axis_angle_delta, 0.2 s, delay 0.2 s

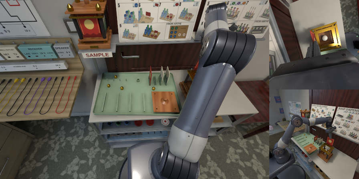R 572 -312 293, 2 -35 -94, -100 -3 -1, 2. Base. Camera 17 148 691, 62 -3 -78, -6 -100 0

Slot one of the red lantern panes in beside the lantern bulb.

position: -0.1 0.0 -0.8; gripper: 0.0
base: 0.0 0.0 0.0
